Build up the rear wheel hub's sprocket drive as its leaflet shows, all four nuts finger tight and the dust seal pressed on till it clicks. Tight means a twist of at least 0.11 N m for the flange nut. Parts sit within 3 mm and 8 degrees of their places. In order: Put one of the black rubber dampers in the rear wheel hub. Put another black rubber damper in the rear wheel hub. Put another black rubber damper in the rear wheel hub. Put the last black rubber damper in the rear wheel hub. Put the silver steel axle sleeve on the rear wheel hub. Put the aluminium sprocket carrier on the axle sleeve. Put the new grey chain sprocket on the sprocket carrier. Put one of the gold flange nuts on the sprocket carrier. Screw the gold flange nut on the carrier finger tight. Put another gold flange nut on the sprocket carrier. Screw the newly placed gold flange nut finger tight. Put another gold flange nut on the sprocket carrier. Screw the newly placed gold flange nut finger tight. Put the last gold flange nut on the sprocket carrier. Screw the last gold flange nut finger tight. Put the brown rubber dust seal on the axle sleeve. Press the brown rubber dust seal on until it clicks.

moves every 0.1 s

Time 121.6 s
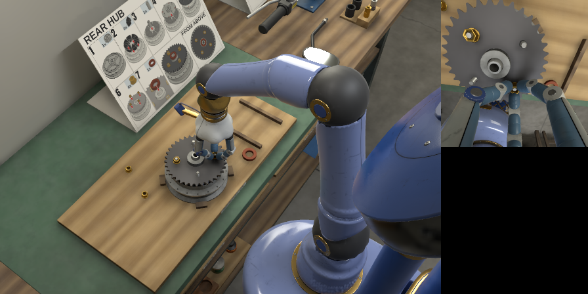C554 R496762437501600500590499545009t500488647i511506646m489506647e545657389

R500500500500557500500e501500501
R500501500501557500500
R501501500501552500500
R500500500500532500500
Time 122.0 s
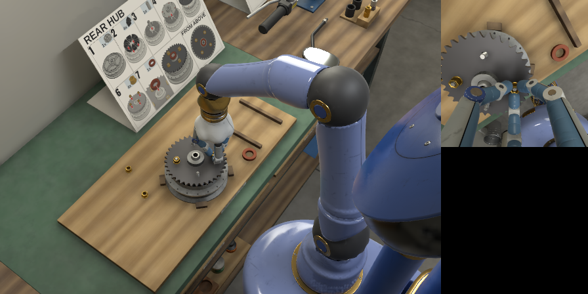C554 R496762437500600500593500463009t500488647i511506646m489506647e545657389

hold
hold
R500501499500500500500
hold
R500500500t500506497i492497496m507496496
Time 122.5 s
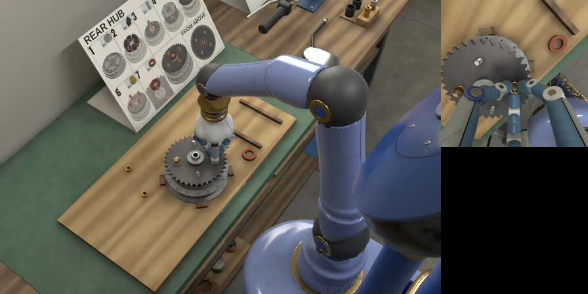C554 R496762437501600500589500454009t500488647i511506646m489506647e545657389

R501499500500498500500t500502499i497499499m502498499
R501499500500493500500t500499500i501500500m499500500
R500498500500474500500t500499500i501501500m499501500
R500498500500454500500t500499500i502501500m499501500
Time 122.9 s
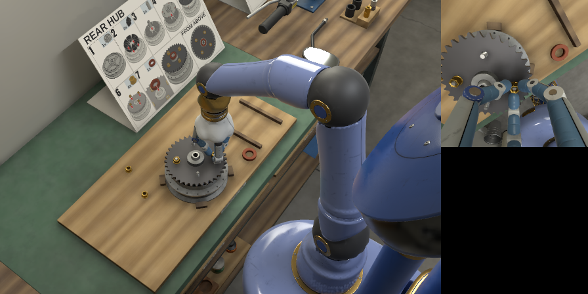C554 R496762438501600500596499471013t500486647i512507647m487506647e545657388

R500499500500445500500t500498500i502501500m498502500
R500500500500443500500t500496499i504501499m497502499
R500500500500443500500
R501500500500443500500i502501500
